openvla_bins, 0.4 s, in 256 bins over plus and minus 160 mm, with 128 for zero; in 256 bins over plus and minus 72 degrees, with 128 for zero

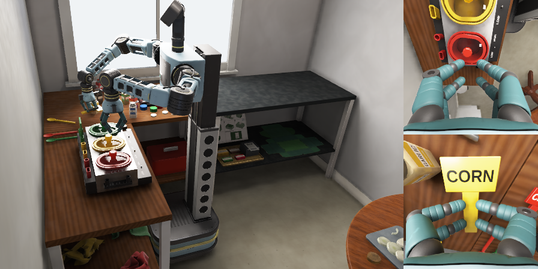R -665 -134 2081, -5 86 51, 65 41 -63, 13, tips 19 -15 108, 19 15 108, -19 15 108, -19 -15 108. L -374 -29 1491, -6 87 49, 92 -14 36, 20, tips 19 18 131, 19 -18 131, -19 -18 131, -19 18 131. Base. Camera 1013, 6 -87 -49

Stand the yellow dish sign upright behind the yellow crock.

132 80 100 140 83 98 0 128 128 128 128 128 128 128 128 128 128 128 128 128 128 128 128 128 128 46 128 128 128 128 128 128 128 128 128 128 128 128 128 128 128
